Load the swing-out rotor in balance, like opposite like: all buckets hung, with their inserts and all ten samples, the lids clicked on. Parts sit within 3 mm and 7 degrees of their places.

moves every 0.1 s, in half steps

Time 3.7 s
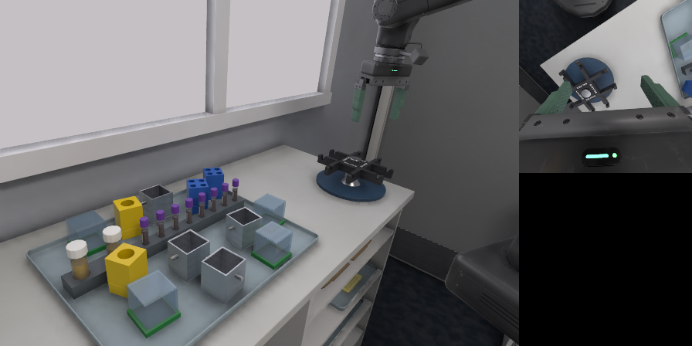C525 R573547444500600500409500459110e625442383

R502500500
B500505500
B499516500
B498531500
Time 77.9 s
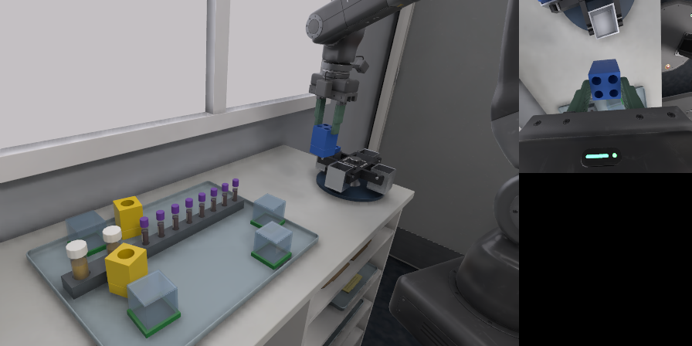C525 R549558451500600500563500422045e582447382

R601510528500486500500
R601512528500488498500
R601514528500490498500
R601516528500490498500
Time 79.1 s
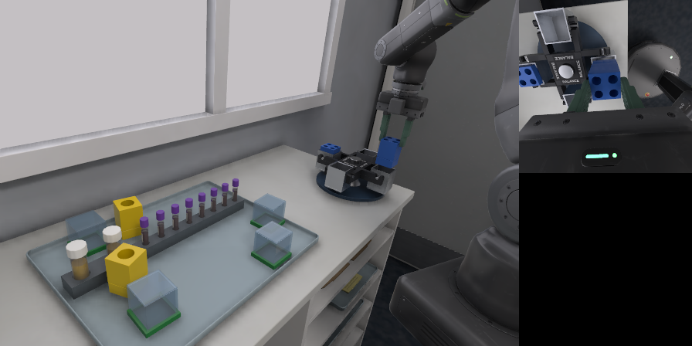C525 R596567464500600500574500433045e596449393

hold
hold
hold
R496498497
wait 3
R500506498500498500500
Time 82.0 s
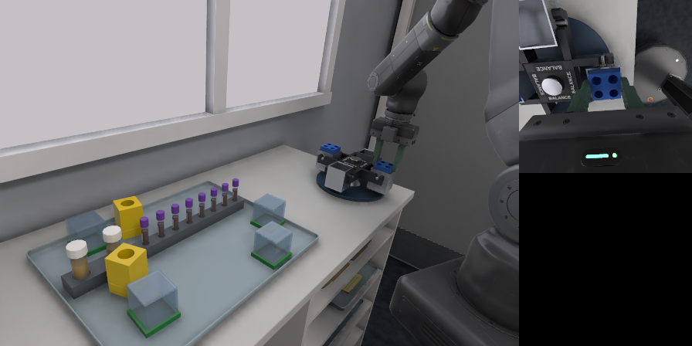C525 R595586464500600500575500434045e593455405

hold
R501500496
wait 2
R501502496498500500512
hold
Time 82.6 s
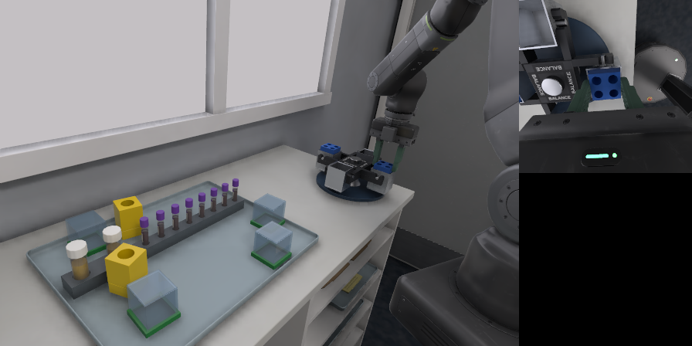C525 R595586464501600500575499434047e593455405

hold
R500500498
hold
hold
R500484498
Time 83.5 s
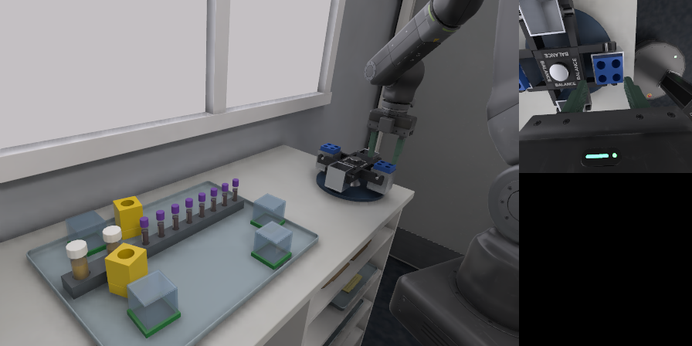C525 R590579462501600499575499434057e592452400

R416480463
R405484459500502500500
R403488459
R401492459500502502500
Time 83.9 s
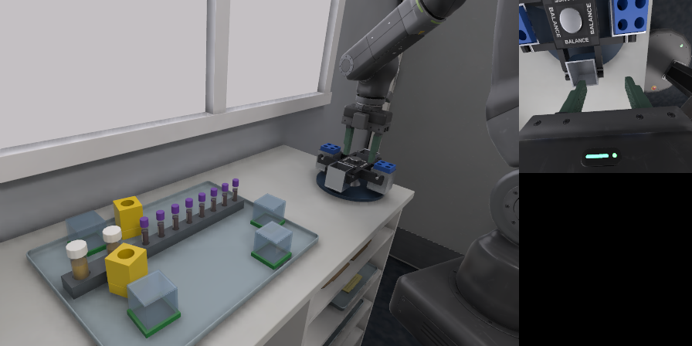C525 R569576453501600499574499433060e585450392

R401494457500504502500
R401496457
R401496459500504500500
R401498459500506502500
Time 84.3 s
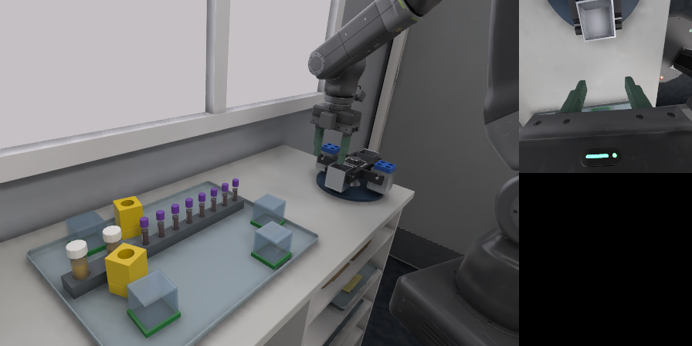C525 R547575445501600500572499431060e577450387

R401498459500506502500
R403500457500506502500
R403500457500506502500
R403500459500506502500
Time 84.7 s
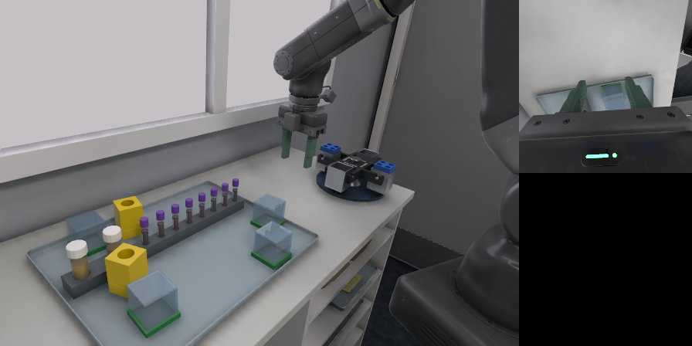C525 R525575436500600500569500427060e567452383

R403502459500506500500
R403502459500506500500
R401502459500506502500
R403502459500506502500
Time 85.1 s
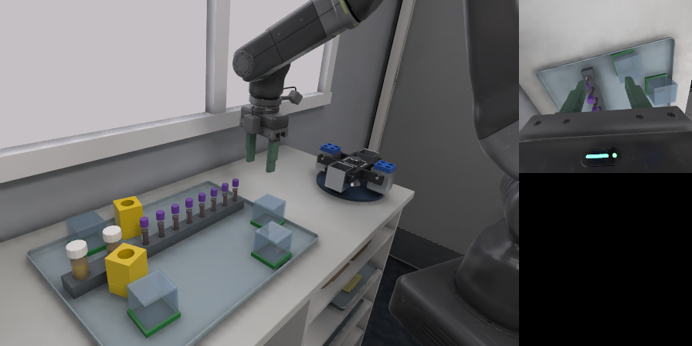C525 R503576427501600500565499424060e557456380

R403504457500506502500
R405504457
R403504459500504502500
R403504459500506502500
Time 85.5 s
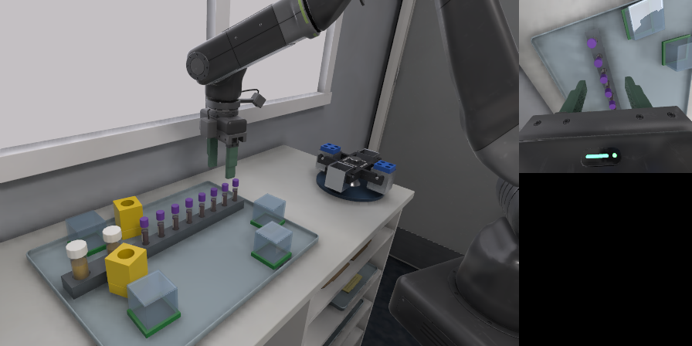C525 R481577418501600500562500422060e545463376

R405504459
R405506459500504502500
R405508459
R403508457500502500500
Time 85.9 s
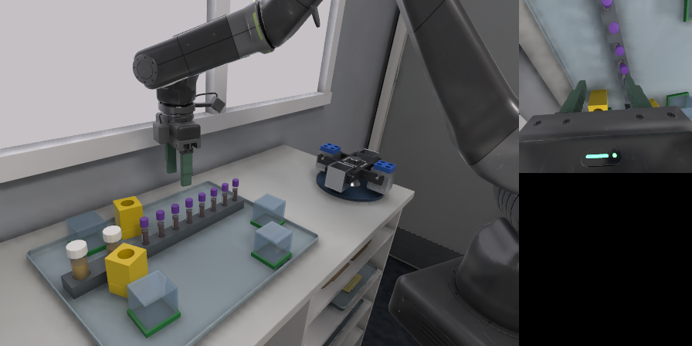C525 R460579409500600500560500420060e533472373

R405508459500502500500
R412510462500502502500
R424512468500502502500
R445510475
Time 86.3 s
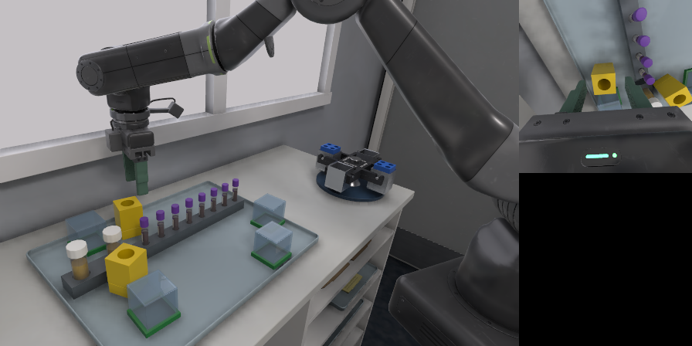C525 R441581402501600500559500419060e521485369

R466508483
R485502492
hold
hold
hold
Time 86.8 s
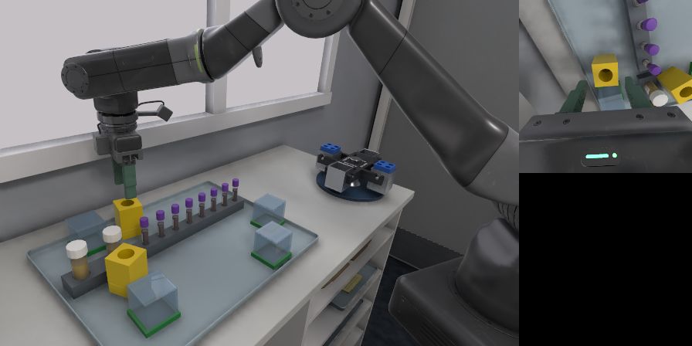C525 R438582400500600500559500419060e518489368

hold
hold
R504498501
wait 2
R504496499
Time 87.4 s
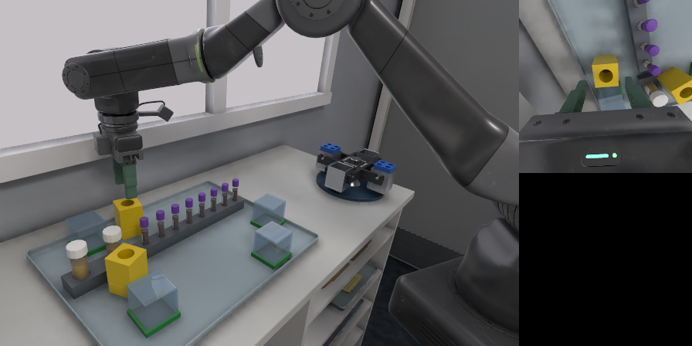C525 R438582400500600500559500419060e518489368

hold
R502500498
R502512500
R502524498
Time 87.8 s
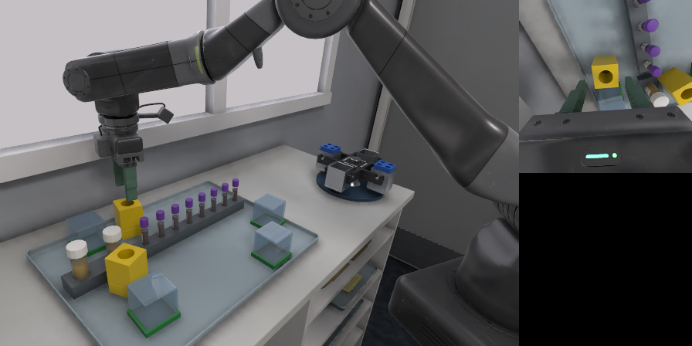C525 R438584400500600500559500419060e518489368

R504530499
R504530499
R504524501
R502518500
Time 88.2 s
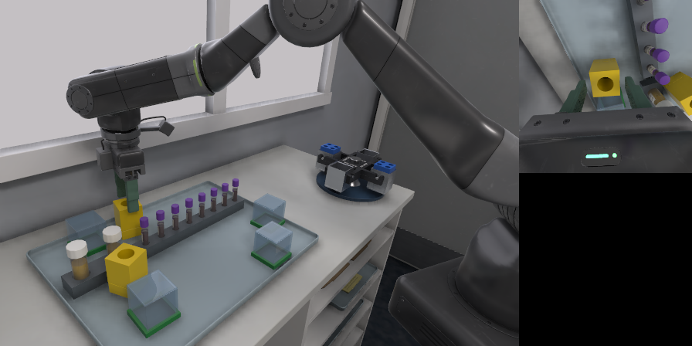C525 R438590400500600500559500419060e516492368

R502512498
R502508498
hold
hold
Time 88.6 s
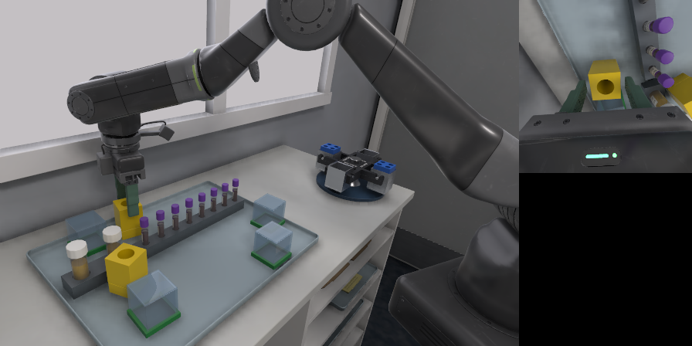C525 R438592400500600500559500419060e515493369

R502496498500500500460
R502496498500500500460
R502498498500500500460
hold
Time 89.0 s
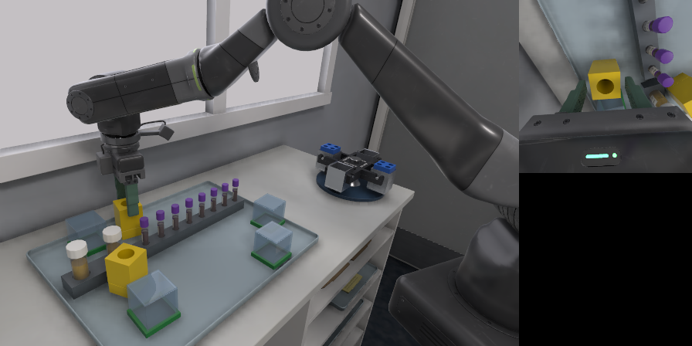C525 R438592400500600500559500419054e515493368

hold
R502498500500500500460
R502498500500500502490
R502498500502500502490
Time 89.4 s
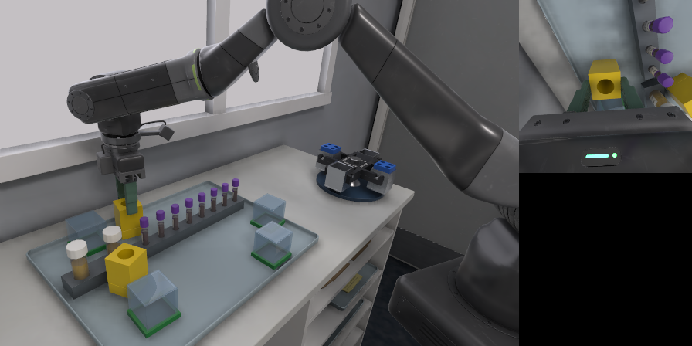C525 R438592400500600499559500419045e515493369

R502498500502500500490
hold
hold
hold
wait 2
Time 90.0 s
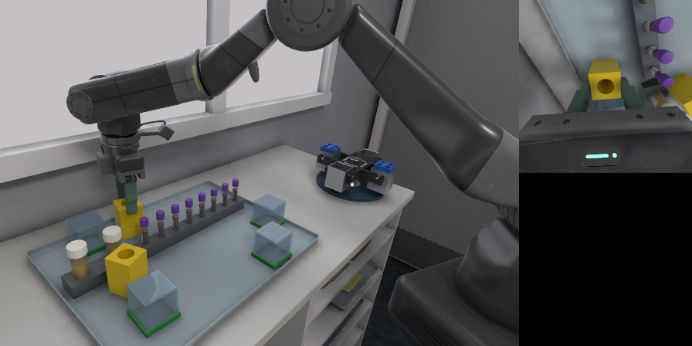C525 R438592400500600500559500419045e515493369

R502482498
R502464498
R504438499
R504422501
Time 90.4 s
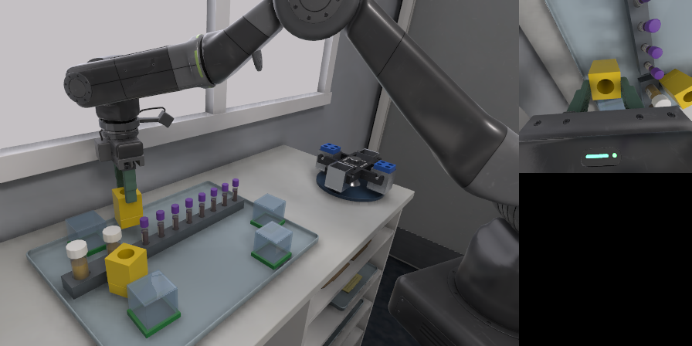C525 R438583400500600500559500419045e517490368

R504420501
R510434503
R532450514
R559462526
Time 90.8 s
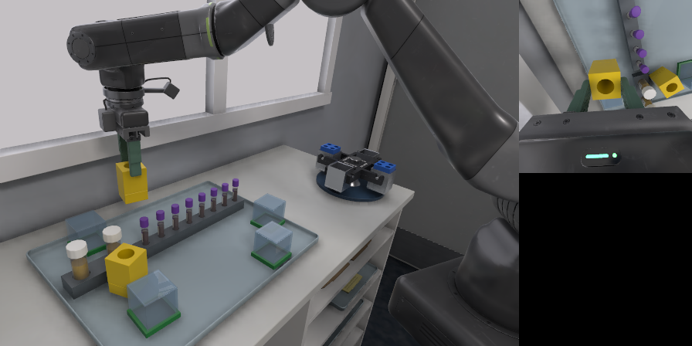C525 R443570403500600500559500419045e522482368

R580470537500498500500
R593476543
R599480547500498500500
R599484547500496500500
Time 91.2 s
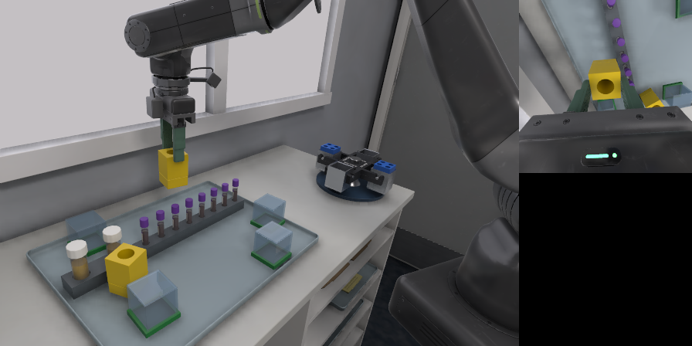C525 R462566412500600500560500420045e535469372

R599488547500496500500
R601488548500494498500
R601488548500494498500
R601490548500494500500
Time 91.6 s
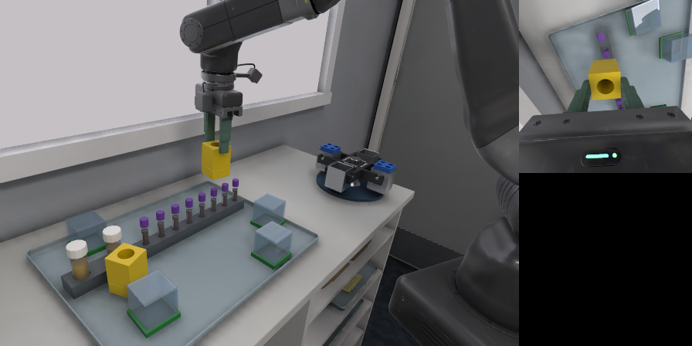C525 R484564423500600500564500423045e548460375

R599492547500494500500
R599494547500494500500
R601496548500494498500
R601496548500492498500
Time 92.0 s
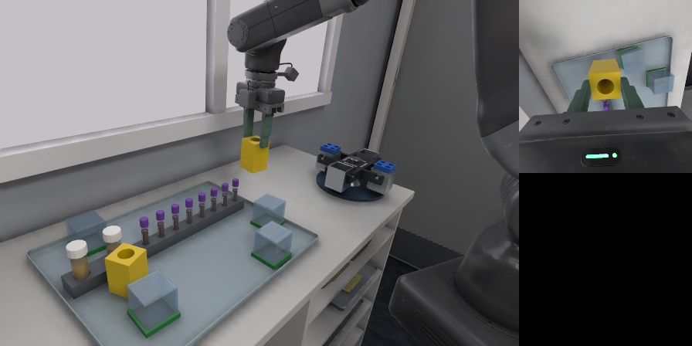C525 R505563433500600500567500426045e560455379

R601496548500492500500
R601496548500494500500
R599496547502494500500
R599498547502494498500
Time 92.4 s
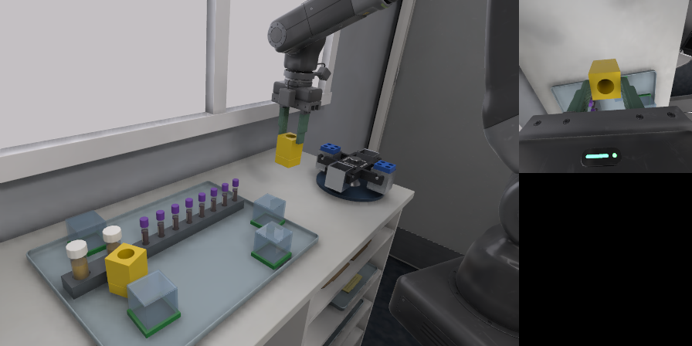C525 R526563444500600500571500430045e570451382

R601500548500494498500
R601502548
R599504547500496500500
R597506545
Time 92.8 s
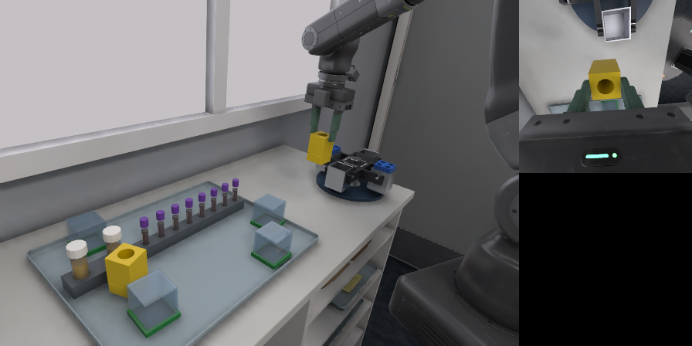C525 R548564454500600499574500432045e578450387

R591508542
R580508539502498498500
R559510528
R538508517500498500500
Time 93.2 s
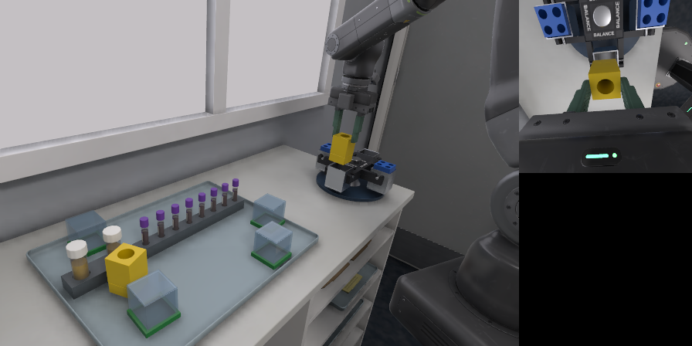C525 R563567462500600500574500433045e583450392

R519504507
hold
hold
hold
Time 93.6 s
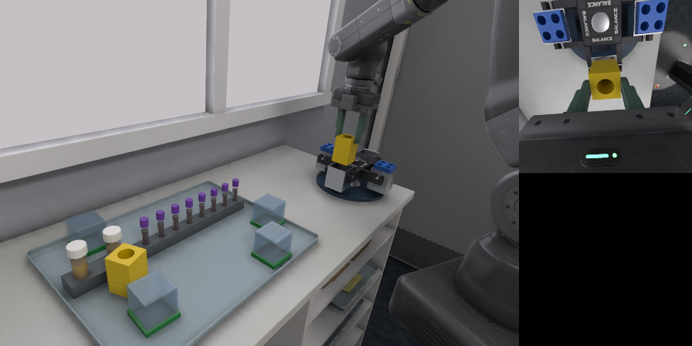C525 R564567463500600500575500434045e584451393

hold
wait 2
R499498496
hold
hold
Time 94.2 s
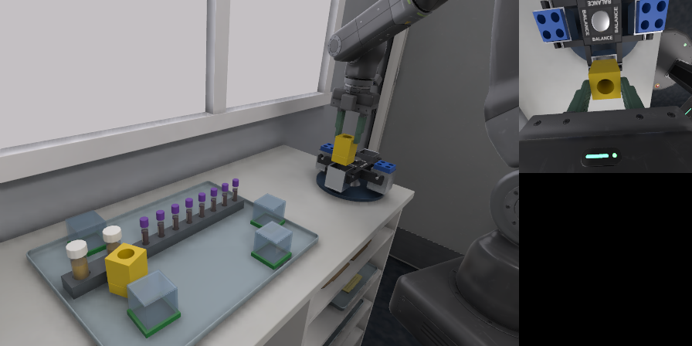C525 R564567462500600500575500434045e584451393

hold
R500506498500498500500
R500516498
R500520498500498500500
R500522498
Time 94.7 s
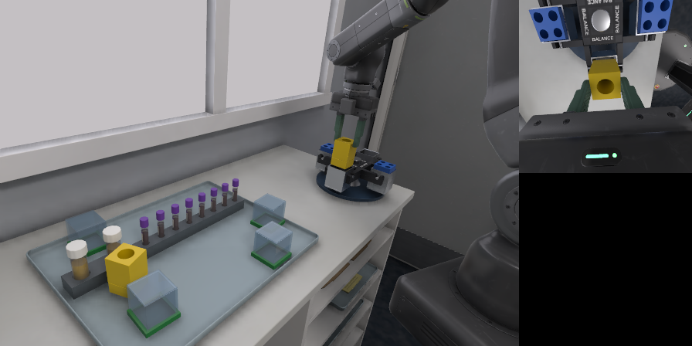C525 R564570462500600499576499435045e583452394

R500528498
R500536500
R502548498
R502558498
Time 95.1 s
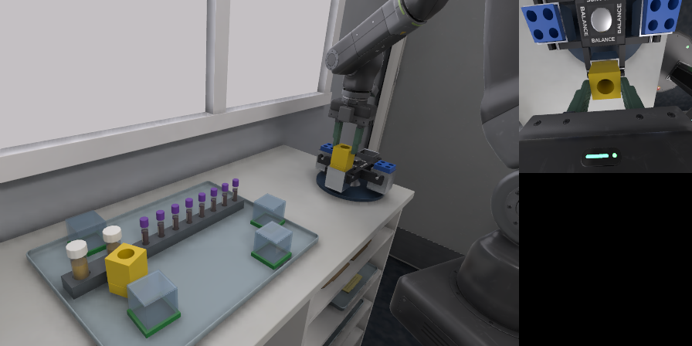C525 R564575462500600500576500435045e581453397

R500560498
R500554498
R500538498
R500526498
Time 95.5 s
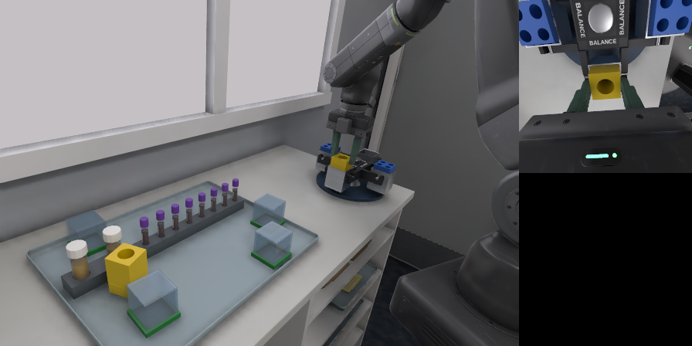C525 R564582462500600500576500435045e579456401

hold
hold
R501526496
R501532496
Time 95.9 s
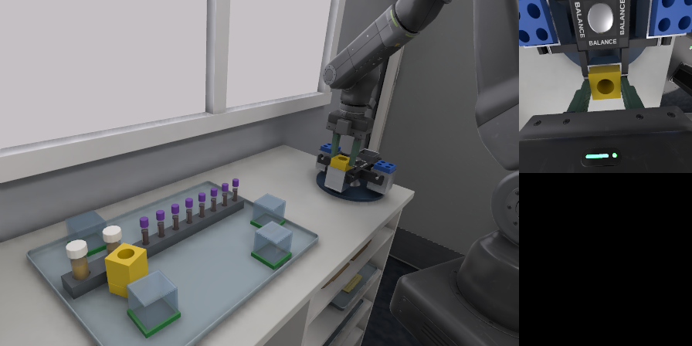C525 R564583462500600500576500435045e579456402

R501536496
R501536496
hold
R501522496
R501512496
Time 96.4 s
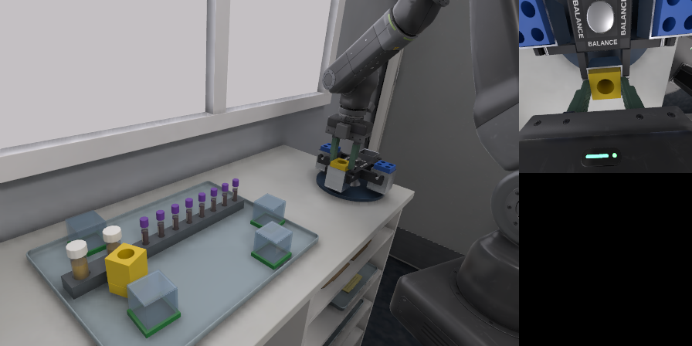C525 R564585462500600500576500435045e578457403

R500504498
R500502498
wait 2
R501502496500500500512
hold
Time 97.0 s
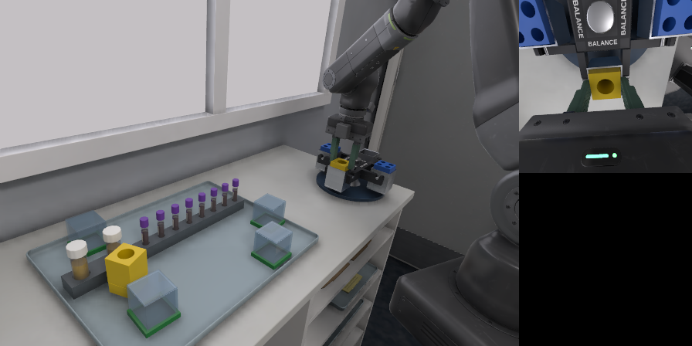C525 R564585462500600500576500435045e578457403

hold
hold
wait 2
R502498498
hold
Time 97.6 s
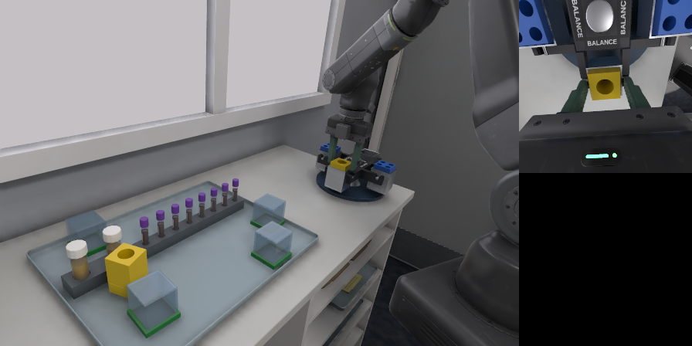C525 R564586462500600500576500435057e578457403

hold
hold
R500484500
R498468498
R486462484500502500500
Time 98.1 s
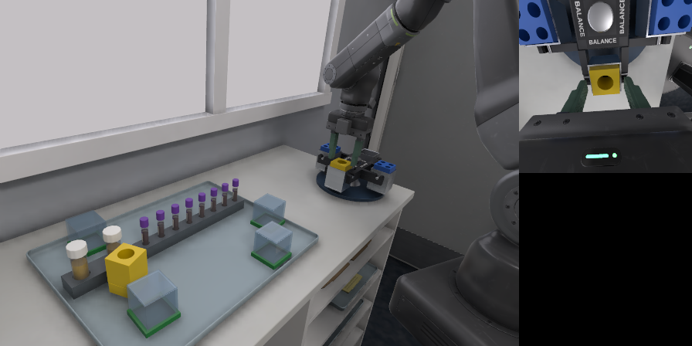C525 R564581462500600500576500434057e579456401

R468468468500504500503
R444474448500506500500
R430480434500508500500
R421486425500512500500
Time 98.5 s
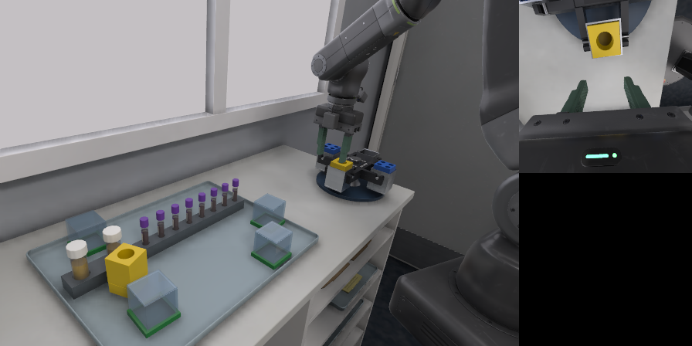C525 R551576450500600500572500430059e577452392

R419490423500516500503
R419492423500520500500
R419496425500522500500
R419498425498526502500
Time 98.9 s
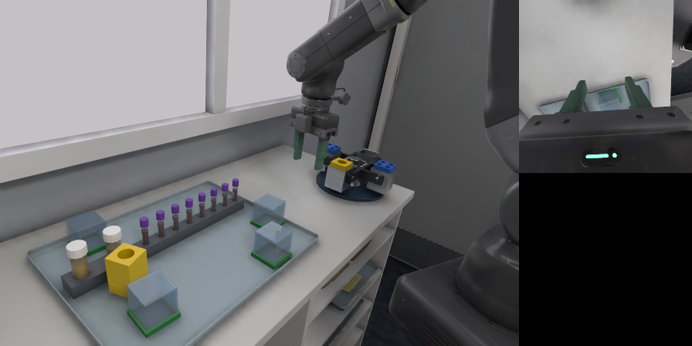C525 R533575434501600500560500420060e571451382

R419498425498528502500
R419498423500532502500
R419500423500536502500
R419500425500536502500
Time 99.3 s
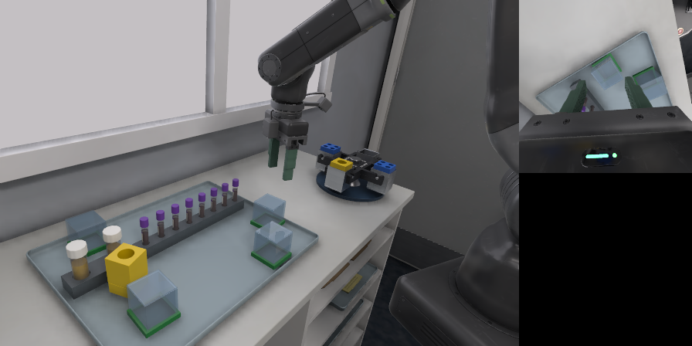C525 R515575417500600500539500408060e564451374

R419502425500536500500
R421502425498538500500
R419502425498538502500
R421504425500536502500
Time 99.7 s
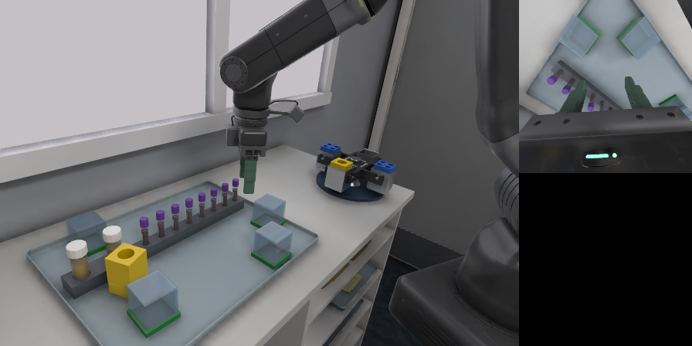C525 R497576401501600500512500401060e556454367

R421504425500536502500
R421504425500534502500
R419506425500530502500
R421508425500526500500
